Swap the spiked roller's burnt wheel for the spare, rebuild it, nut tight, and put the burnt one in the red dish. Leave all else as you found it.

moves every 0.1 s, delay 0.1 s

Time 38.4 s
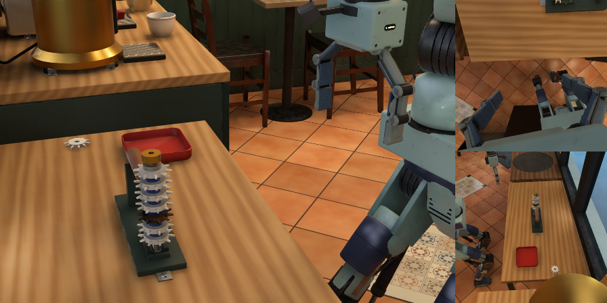C525 R551586458500600500450500587138e603491524

hold
B503498500
B510491500
B520483500
B529476500
B535472500
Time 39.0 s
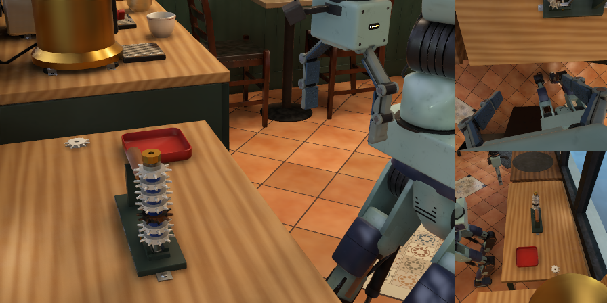C525 R544586460500600500450500587138e598491525

B537470500
B535471500
B531474501
B525479501
B516487500
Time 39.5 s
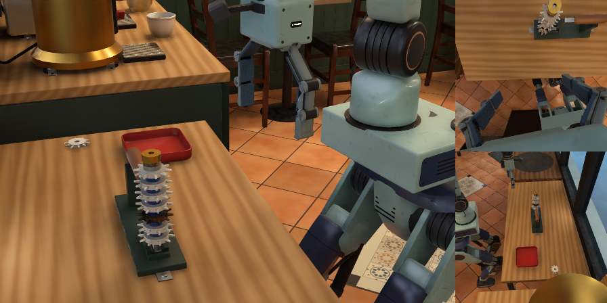C525 R520586463500600500450500586138e574491529

hold
hold
hold
hold
hold
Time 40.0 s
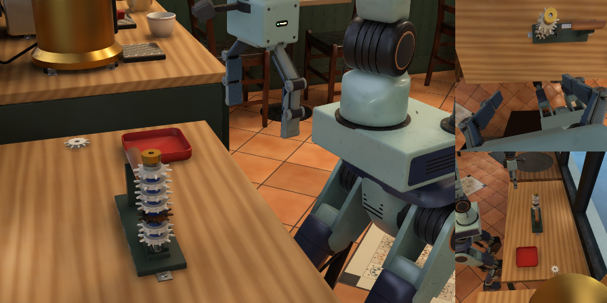C525 R517586464500600500450500586138e569491529

hold
R495495500500503500460
R487490501500508500460
R476488502500513500460
R466487502501516500500
R461489502500518500500
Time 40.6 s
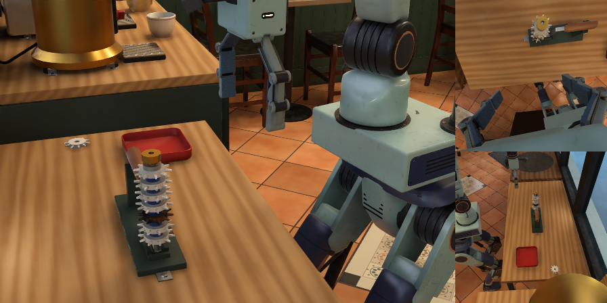C525 R511583464500600500460500591138e567491528

R460492502500518500500
R461495503500518501460
R460497502500518501460
R460501502500518501460
R463506503500517501460
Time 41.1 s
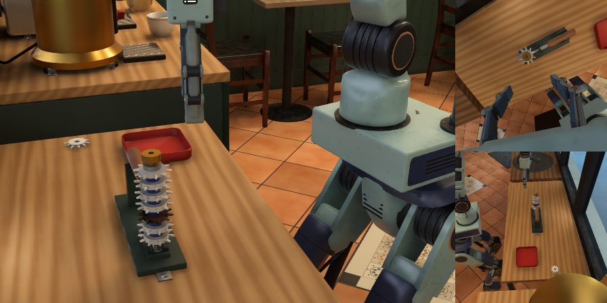C525 R490578465500600500493500600089e556494520

R473512502500514501470
R484515501500510501500
R494511500500505500500
R499506500
hold
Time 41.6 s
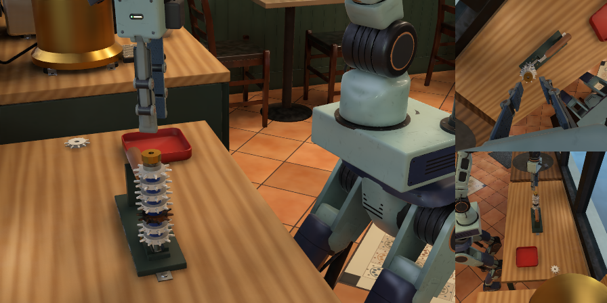C525 R477584466501600500516499599045e547498515

hold
hold
hold
hold
R500504499500499500500
R499510498500498500500
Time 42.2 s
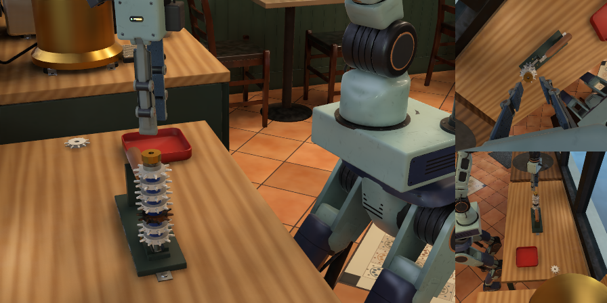C525 R477585466500600500515500599045e547498515

R497518497500496500500
R496524496500494500500
R498524497500495500500
R499519498
R500512499
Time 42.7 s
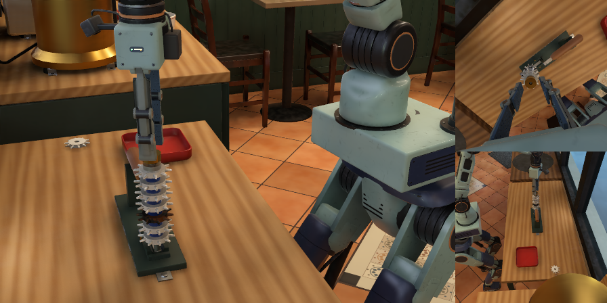C525 R476595465500600500508499600045e544500513

R500507500
hold
hold
R500499500500500500460
R500499500500500500460
R500500500500500500460
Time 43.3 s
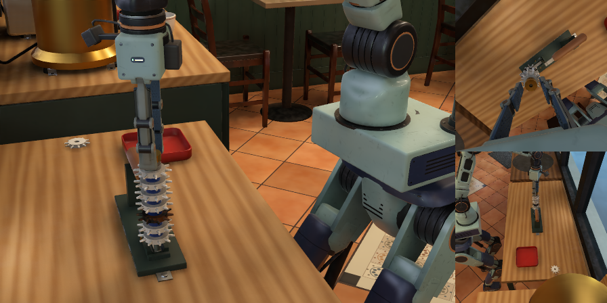C525 R476598464500600500508500600045e544501512

R500500500500500500462
hold
hold
hold
hold
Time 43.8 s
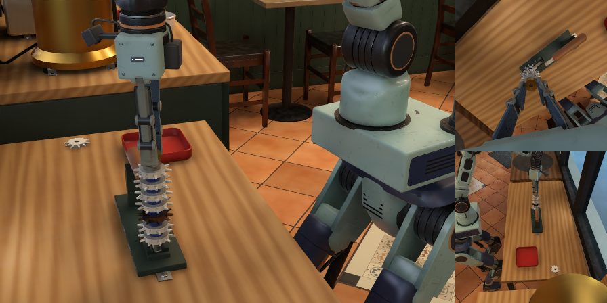C525 R476598464500600500508500600027e544501512

R500500500500478500500
R500500500499457500500
R500500500499448500500
R500500500500448500500
R500500500500448500500
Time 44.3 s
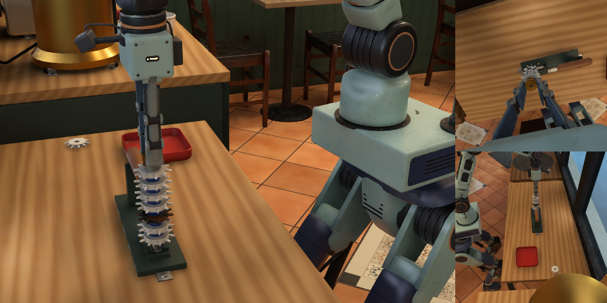C525 R476598465500600500459500591027e543501514

R500500500499448499500
R500500499500448499500
R500500499500449499500
R500500499500449499500
R500500499500448499500
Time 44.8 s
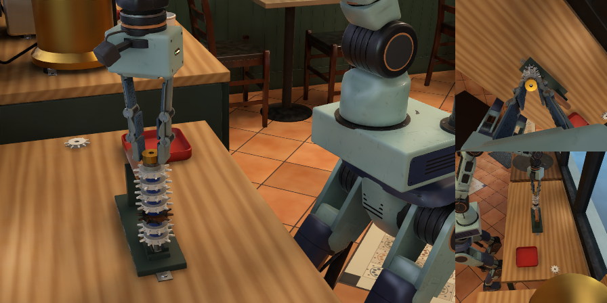C525 R476598465499600500402499517027e540501518

R500500499500449499500
R501500499500449499500
R501500499500448499500
R501500499500448499500
R501500499500448499500
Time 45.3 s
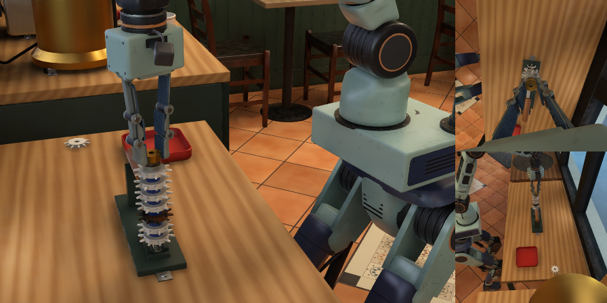C525 R476598465499600500430499429027e537501521

R501500499500449499500
R501500499500449499500
R501499499500452499500
R501499499500470499500
R501499499500490500500
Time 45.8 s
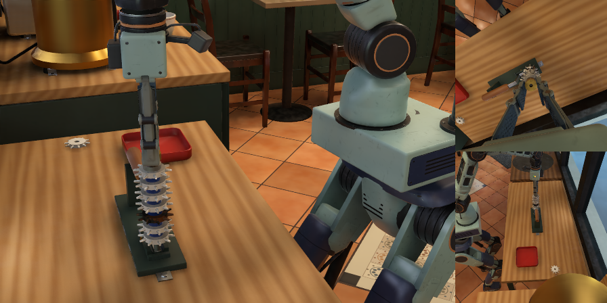C525 R476598465500600500518500402027e534502525

hold
hold
R501500499500500500511
hold
hold
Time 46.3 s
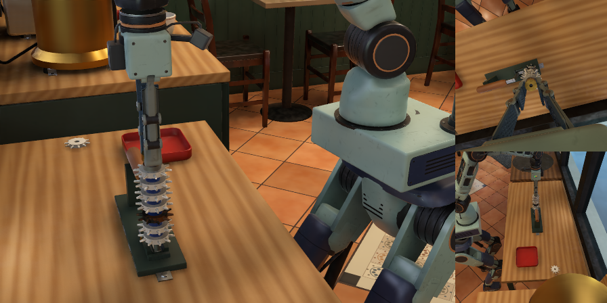C525 R476598464500600500527500404030e534502525

hold
R500500501500513500500
R500500501500535500500
R500500500500550500500
R500500500501555500500
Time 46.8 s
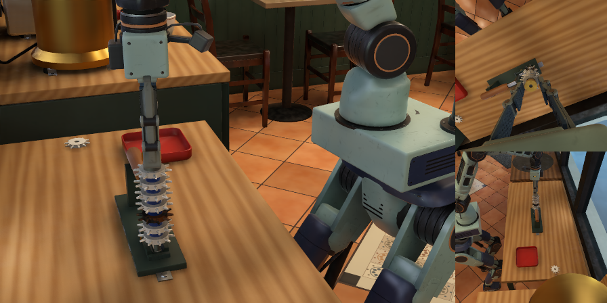C525 R476598465500600500503500400038e535502525

R500500500501555499500
R500500500500556500500
R499500500500555500500
R500500500500555500500
R500500501500555500500
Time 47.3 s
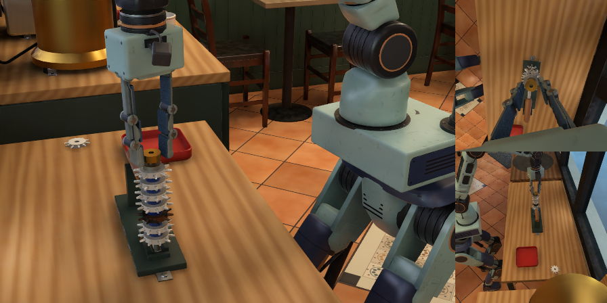C525 R476597464500600500415500447038e538501520

R500500501500555500500
R500500500501556500500
R500500500501556500500
R500500500500556500500
R500499500500556501500
